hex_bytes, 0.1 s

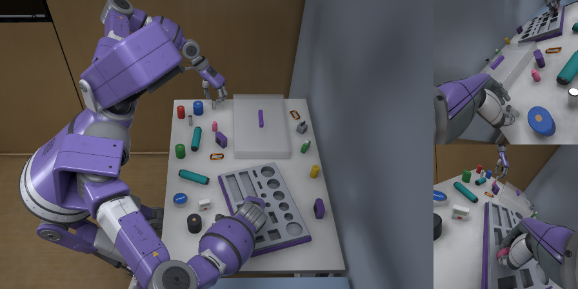R 92 1080 636, 0 100 0, 25 0 97, 13, tips 15 32 124, 24 59 126, 6 61 125, -10 42 56. L -15 1084 1205, 0 100 0, -90 0 44, 30, tips 15 -25 124, 24 -70 125, 6 -69 125, -10 -40 66. Base. Camera 1141, 0 75 66, 100 0 0

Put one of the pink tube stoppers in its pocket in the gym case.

800800822800800800FFC80080080080080080080080080080080080080080081A800800800B197FF7ED80080080E80B8008107FD800800800800800800
